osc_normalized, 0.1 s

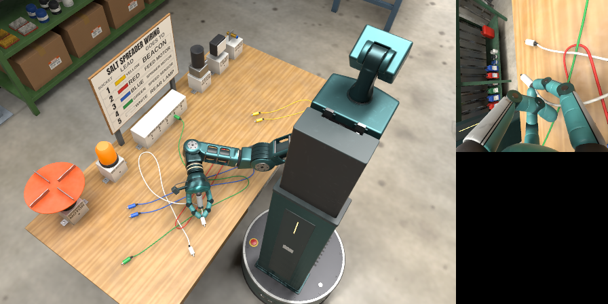R -323 308 63, -51 -50 -70, 50 49 -71, 17, tips 0 30 106, 9 5 151, -9 5 151. Base. Camera -753 -95 1320, 47 32 -83, 56 -83 0

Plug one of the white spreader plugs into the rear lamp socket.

[0.000, 0.000, 0.000, 0.000, 0.000, 0.000, 0.98, 0.000, 0.000, 0.000, 0.000, 0.000, 0.000, 0.000, 0.000, 0.000, 0.113, 0.000, 0.002]
